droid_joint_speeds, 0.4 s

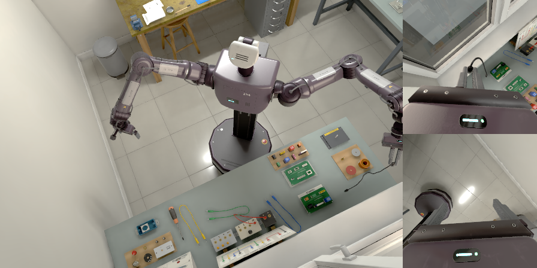R joints -33 129 -19 86 -33 35 111, 403 -590 212, 0 0 -100, 0 -100 0, 110. L joints 73 133 -54 91 -68 25 58, 258 713 503, 67 21 -71, 1 -96 -27, 11. Torso joints 783. Base. Camera 831 162 1729, -34 -21 -92, -33 94 -9

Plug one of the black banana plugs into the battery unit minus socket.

[0.00, 0.00, 0.00, 0.00, 0.00, 0.00, 0.00, 0.00, 0.31, 0.02, -0.05, 0.37, -0.05, 0.20, 0.24, 1.00, 0.000, 0.000, 0.000, 0.000]
